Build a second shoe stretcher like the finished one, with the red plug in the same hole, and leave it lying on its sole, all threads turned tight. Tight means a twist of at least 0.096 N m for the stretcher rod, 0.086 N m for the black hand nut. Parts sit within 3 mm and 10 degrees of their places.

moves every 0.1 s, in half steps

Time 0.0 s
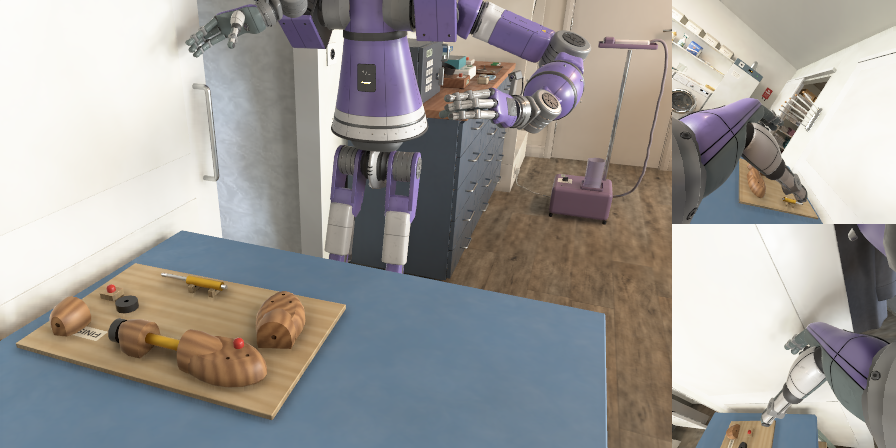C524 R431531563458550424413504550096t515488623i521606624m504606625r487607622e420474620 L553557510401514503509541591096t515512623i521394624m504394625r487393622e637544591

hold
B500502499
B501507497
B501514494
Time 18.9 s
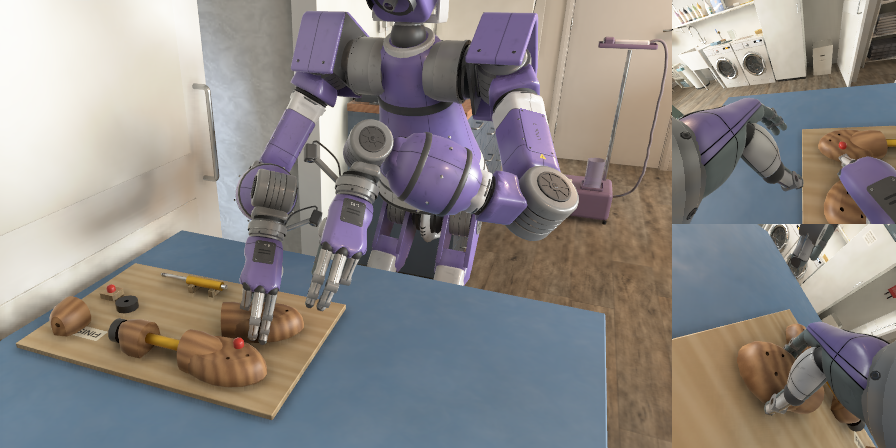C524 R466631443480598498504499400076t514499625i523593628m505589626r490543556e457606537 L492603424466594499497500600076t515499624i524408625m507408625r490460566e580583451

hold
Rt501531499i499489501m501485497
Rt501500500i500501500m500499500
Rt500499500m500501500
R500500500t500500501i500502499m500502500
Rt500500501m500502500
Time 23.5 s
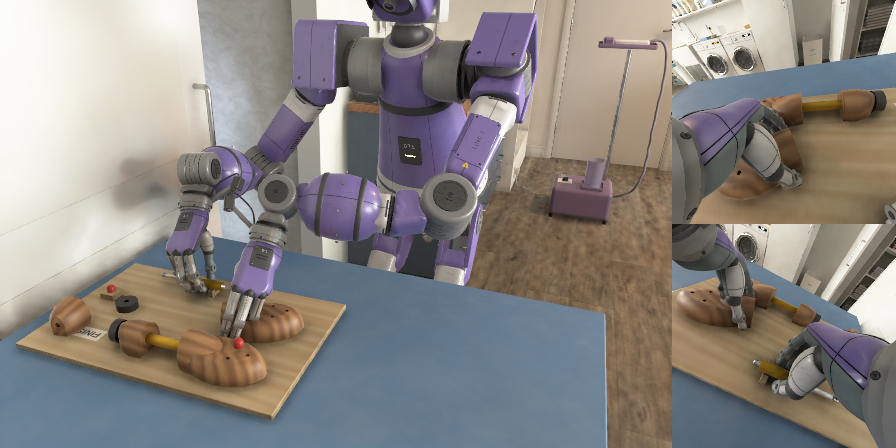C524 R435632476520598493465500406024t515527624i524566625m506567625r490540566e451607571 L455631443466594499497500600070t515496625i524411625m507411625r490460566e546590466

Rt500503500i500498500m500498500 Lt500498500i500503500m500503500
Rt500505500i500496500m500495500 Lt500496500i500506500m500505500
Rt500505500i500496500 Lm500505500
Rt500504500i500496500m500495500 Lt500496500i500505500m500505500
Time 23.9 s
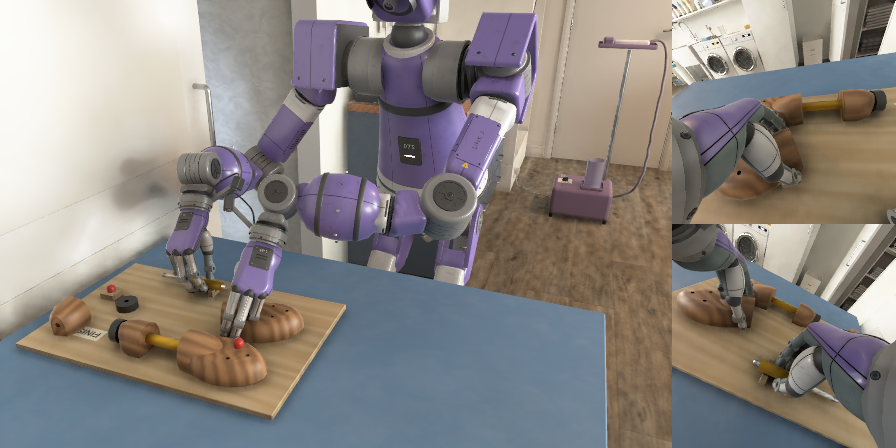C524 R435632476519598493465500406017t515531625i524563625m506562625r490540566e451607571 L455631443466594498497501600062t515493625i524416625m507414625r490460566e546590466

Rt500499500i500495500m500495500 Lt500496500i500505500m499500500
Rm500495500 Li500505500m500499500
Rt500504499i500499500m500499500 Lt500491500m500506499
Rt501513497i499498499m500498498r500500498 Lt502468494i499515498m500518496r500499498
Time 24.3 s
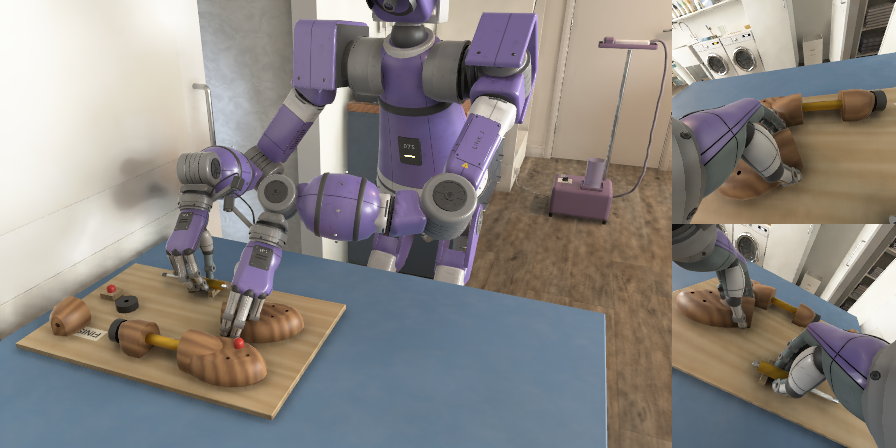C524 R435632476519598493465500406015t515530625i524560626m507560626r490540566e451607571 L455631443466594498497501600059t515491625i524418625m507415625r490460565e546590466

Rt502520494i499496498m499496497r500500497 Lt504449484i498526495m499527492r500500497
Rt502519494i499493497m499493496 Lt505445479i497529493m499529491r500500497
Ri499492497m499492496r500500497 Lt505444477i497531492m499531490r500500497
Rt501517495m500492497r500500497 Li497532492r500500497
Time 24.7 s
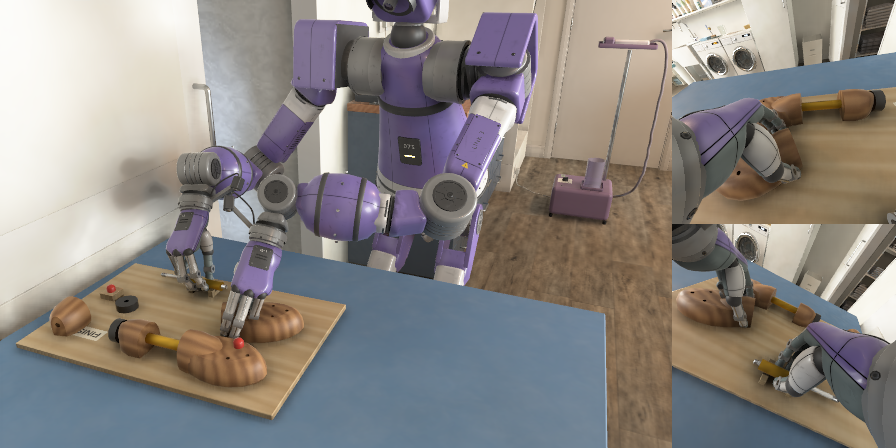C524 R435632476519598493465500406013t515533624i524560625m506560625r490540562e451607571 L455631443466594499497500600056t516488624i524419625m507417625r490459562e546590466

Lr500500497
Rr500500497 Lr500500497
hold
R499498498r500501497 Lr500499497
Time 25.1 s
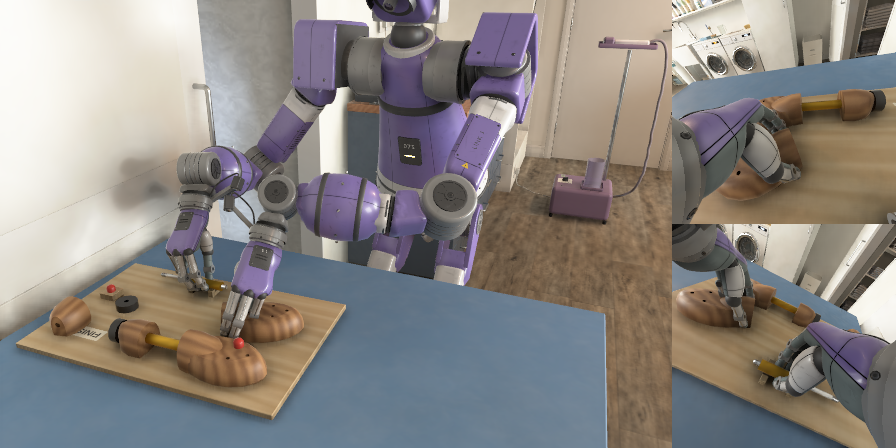C524 R435632476519598493465500406013t515533624i524560625m507560625r490540559e451607571 L455631443466594499497500600055t516489624i524419625m508417625r490459559e546590466

R499492498 L500496500
R500482500 L502488499
R503472498498500501500r500501499 L504476495501504502500r500499499
R507466493498502504500 L511470491503510501500
